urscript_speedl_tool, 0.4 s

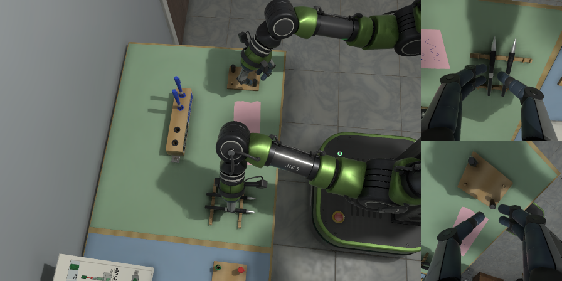R 38 1075 579, 0 100 0, 84 0 54, 24, tips 0 -21 146, 12 19 146, -12 19 146. L -33 1095 238, 0 100 0, -12 0 -99, 18, tips 0 18 146, 12 -17 147, -12 -17 146. Base. Camera 1145, -8 94 34, 100 9 0

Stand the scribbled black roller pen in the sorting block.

speedl(in_tool([0.000, 0.000, 0.000, 0.00, 0.00, 0.00]), a=5) # right
rq_move(208) # right
set_thumb([0.000, 0.000, 0.000]) # right
set_index([0.000, 0.000, 0.000]) # right
set_middle([0.000, 0.000, 0.000]) # right
speedl(in_tool([-0.003, 0.000, 0.048, 0.00, 0.00, 0.00]), a=5) # left
rq_move(219) # left
set_thumb([0.000, 0.000, 0.000]) # left
set_index([0.000, 0.000, 0.000]) # left
set_middle([0.000, 0.000, 0.000]) # left
set_base([0.000, 0.000, 0.000])
